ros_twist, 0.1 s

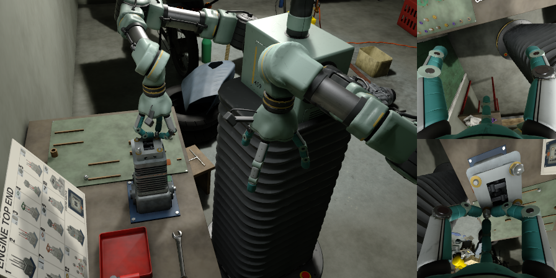R 436 -67 238, 0 -1 -100, 43 -90 0, 19, tips 0 -17 133, 15 9 133, -15 9 133. L 338 302 386, 0 0 -100, 0 -100 0, 142, tips 0 82 147, 71 -41 147, -71 -41 147. Base. Camera 790 778 971, -41 -66 -63, -86 51 3

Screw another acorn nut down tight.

right_twist: {linear: {x: 0.003, y: 0.000, z: -0.013}, angular: {x: 0.03, y: -0.02, z: 1.68}}
right_gripper: {position: 0.019}
right_thumb: {thumb_x: 0.000, thumb_y: 0.000, thumb_z: 0.000}
right_index: {index_x: 0.000, index_y: 0.000, index_z: 0.000}
right_middle: {middle_x: 0.000, middle_y: 0.000, middle_z: 0.000}
left_twist: {linear: {x: 0.000, y: 0.000, z: 0.000}, angular: {x: 0.00, y: 0.00, z: 0.00}}
left_gripper: {position: 0.142}
left_thumb: {thumb_x: 0.000, thumb_y: 0.000, thumb_z: 0.000}
left_index: {index_x: 0.000, index_y: 0.000, index_z: 0.000}
left_middle: {middle_x: 0.000, middle_y: 0.000, middle_z: 0.000}
cmd_vel: {linear: {x: 0.000, y: 0.000}, angular: {z: 0.00}}
